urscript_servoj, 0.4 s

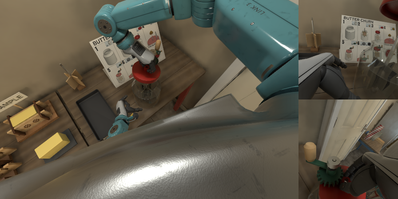R joints 88 11 -107 75 100 -108 -147, 417 -140 296, 12 -14 -98, -81 -58 -2, 15, tips 14 32 124, 19 62 126, 3 62 125. L joints -4 6 -46 86 -48 -32 121, 366 -36 93, 33 -67 -66, -90 -44 0, 70, tips 16 11 123, 15 -105 124, 6 -44 74. Torso joints 482. Base. Camera 80 -21 736, 39 -15 -91, -36 -93 0
servoj([1.5323, 0.1838, -1.8697, 1.3114, 1.7527, -1.8789, -2.5665]) # right
rq_move(216) # right
set_thumb([0.014, 0.032, 0.124]) # right
set_index([0.019, 0.062, 0.126]) # right
set_middle([0.003, 0.062, 0.125]) # right
servoj([-0.0697, 0.1030, -0.8053, 1.4934, -0.8423, -0.5542, 2.1093]) # left
rq_move(69) # left
set_thumb([0.016, 0.011, 0.123]) # left
set_index([0.015, -0.105, 0.124]) # left
set_middle([0.006, -0.044, 0.074]) # left
set_torso([0.482])
set_base([0.000, 0.000, 0.0000])

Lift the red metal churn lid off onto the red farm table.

servoj([1.5866, 0.2832, -1.9497, 1.3094, 1.7898, -1.8385, -2.6199]) # right
rq_move(254) # right
set_thumb([0.018, 0.063, 0.111]) # right
set_index([0.020, 0.041, 0.117]) # right
set_middle([0.004, 0.052, 0.121]) # right
servoj([-0.0365, 0.2117, -0.8631, 1.6995, -0.6336, -0.6619, 1.9593]) # left
rq_move(145) # left
set_thumb([0.015, -0.010, 0.124]) # left
set_index([0.015, -0.085, 0.125]) # left
set_base([0.000, 0.000, 0.0001])
